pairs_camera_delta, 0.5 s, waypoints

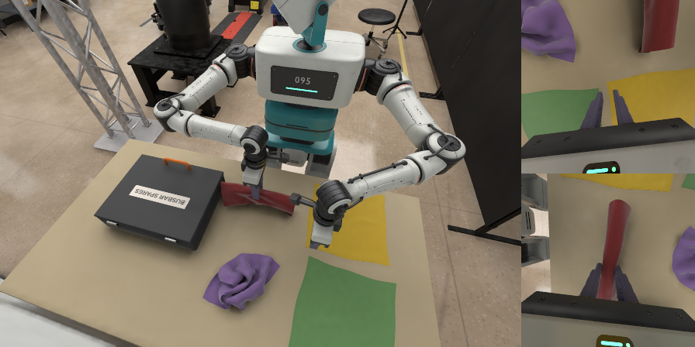R -10 64 835, 2 60 80, -27 77 -57, 31. L 170 210 730, 2 61 79, 27 -77 58, 25. Base. Camera 780, -2 -61 -79

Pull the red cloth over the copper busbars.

R: position x=-16 y=+61 z=-18 rotation rx=-0.1 ry=+0.0 rz=+0.0 grip=-8 | L: position x=+0 y=+0 z=+0 rotation rx=+0.1 ry=+0.1 rz=+0.0 grip=+1 | base forward=+0 left=+0 turn_left=+0.0
